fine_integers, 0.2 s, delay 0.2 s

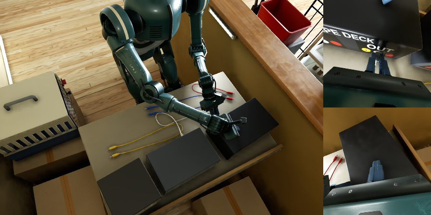R 656 39 860, 25 67 -69, 94 -34 1, 0. L 544 39 784, 70 -5 -71, -7 -100 0, 11. Base. Camera 745 -549 1834, -35 33 -88, 60 80 6
65611,3922,86050,-20829,-14599,-8928,0,54437,3882,78437,28829,-1098,11781,1086,0,0,0

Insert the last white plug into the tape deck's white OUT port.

65515,3769,85117,-20983,-14639,-8671,0,54335,3904,78560,28831,-1094,11778,2168,-4,1,0
